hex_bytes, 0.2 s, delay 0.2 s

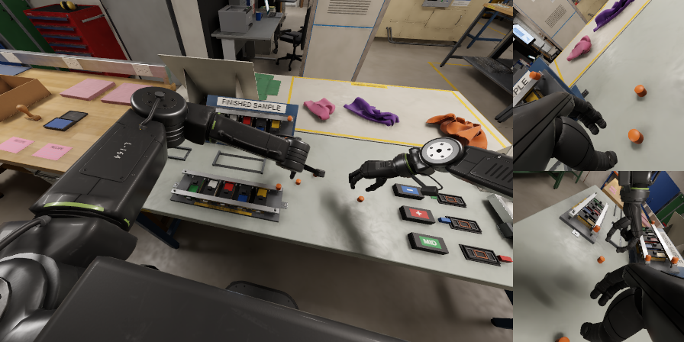R 332 466 299, -1 100 0, -92 -1 39, 30, tips 12 18 104, 20 61 106, 5 61 105, -8 34 55, -18 33 50. L 128 480 371, -1 100 0, -32 0 -95, 30, tips 13 -18 105, 20 -60 105, 5 -61 105, -8 -34 55, -18 -33 50. Base. Camera 1423, 0 79 61, 100 0 0

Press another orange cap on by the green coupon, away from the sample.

8017FC80E7F87FF7E99FE8008008008008008008008008008008008008008008008007FF801800800800A0B800800800800800800800800800800800800800800800800800800
